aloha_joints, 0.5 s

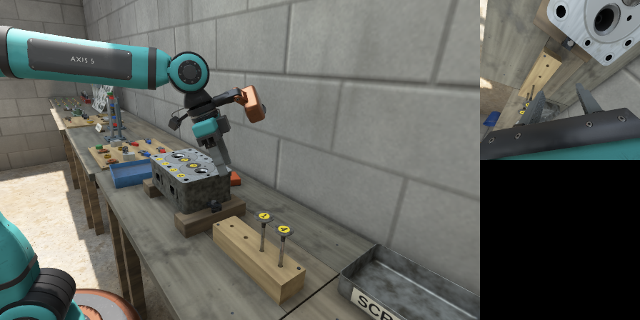R joints 27 -19 114 -7 64 21, 477 -237 999, 25 -26 -93, 71 70 0, 60. Camera 114 -705 1233, 62 70 -35, 76 -66 3
[0.463, -0.329, 1.998, -0.131, 1.123, 0.364, 0.54]

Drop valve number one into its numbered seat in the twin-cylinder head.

[0.710, -0.214, 1.924, -0.106, 1.065, 0.280, 0.54]
